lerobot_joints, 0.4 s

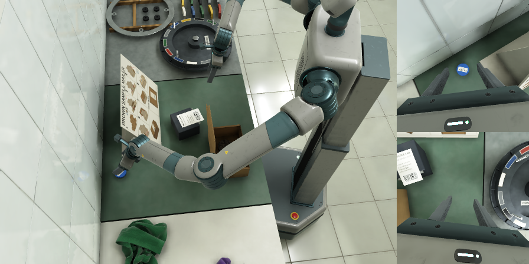R joints 74 43 -103 123 54 -75 79, 511 -181 966, 21 3 -98, 15 -99 0, 67. L joints 67 41 -89 67 64 -43 29, 816 368 929, 50 -6 -86, -11 -99 1, 88. Torso joints 891. Base. Camera 323 1049 2399, 11 -52 -85, -98 -19 0
{"right_j1.pos": 73.9, "right_j2.pos": 43.3, "right_j3.pos": -102.6, "right_j4.pos": 123.5, "right_j5.pos": 54.3, "right_j6.pos": -74.6, "right_j7.pos": 78.7, "right_grip.pos": 53, "left_j1.pos": 67.0, "left_j2.pos": 41.4, "left_j3.pos": -88.6, "left_j4.pos": 66.8, "left_j5.pos": 64.4, "left_j6.pos": -42.7, "left_j7.pos": 29.5, "left_grip.pos": 69, "t1.pos": 891.0, "forward.pos": 0.0, "left.pos": 0.0, "turn_left.pos": 0.0}

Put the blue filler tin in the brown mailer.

{"right_j1.pos": 73.9, "right_j2.pos": 43.3, "right_j3.pos": -102.7, "right_j4.pos": 123.6, "right_j5.pos": 54.2, "right_j6.pos": -74.5, "right_j7.pos": 78.8, "right_grip.pos": 53, "left_j1.pos": 65.0, "left_j2.pos": 37.8, "left_j3.pos": -88.0, "left_j4.pos": 60.0, "left_j5.pos": 65.2, "left_j6.pos": -39.4, "left_j7.pos": 26.2, "left_grip.pos": 69, "t1.pos": 891.1, "forward.pos": 0.0, "left.pos": 0.0, "turn_left.pos": 0.0}
